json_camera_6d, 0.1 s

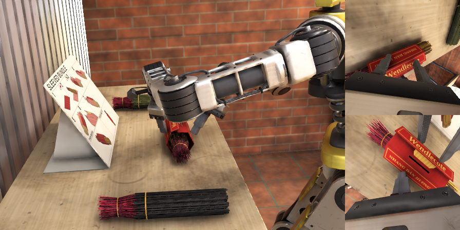R 73 50 1278, -49 87 8, -77 -47 43, 0. L -19 19 1266, 14 64 76, 29 -76 59, 60. Base. Camera 544, -5 -94 -35
{"right": {"position": [0.073, 0.050, 1.278], "rotation": [-0.409, -0.143, -0.901, -0.771, -0.474, 0.425], "gripper": 0.000}, "left": {"position": [-0.019, 0.019, 1.266], "rotation": [-0.947, -0.133, 0.291, 0.286, -0.758, 0.586], "gripper": 0.060}, "base": [0.000, 0.000, 0.000]}

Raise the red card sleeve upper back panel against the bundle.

{"right": {"position": [0.073, 0.050, 1.279], "rotation": [-0.409, -0.143, -0.901, -0.771, -0.475, 0.425], "gripper": 0.000}, "left": {"position": [-0.017, 0.019, 1.265], "rotation": [-0.930, -0.144, 0.338, 0.325, -0.750, 0.576], "gripper": 0.060}, "base": [0.000, 0.000, 0.000]}
